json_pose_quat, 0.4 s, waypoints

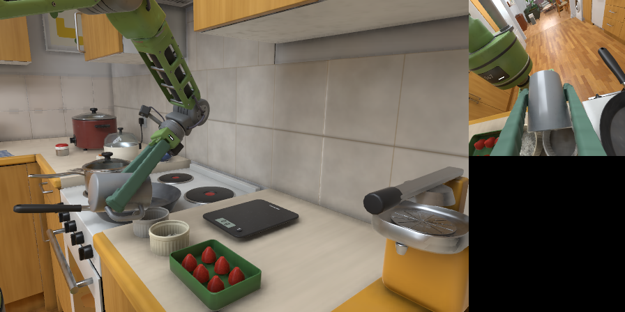R 414 312 101, -78 -17 -61, -1 97 -26, 96. Camera 227 -391 351, 60 77 -21, 79 -61 1
{"arm": {"position": [0.414, 0.312, 0.101], "rotation": [0.426, -0.051, -0.895, 0.119], "gripper": 0.096}}

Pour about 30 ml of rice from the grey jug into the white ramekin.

{"arm": {"position": [0.442, 0.311, 0.099], "rotation": [0.442, -0.048, -0.888, 0.118], "gripper": 0.087}}
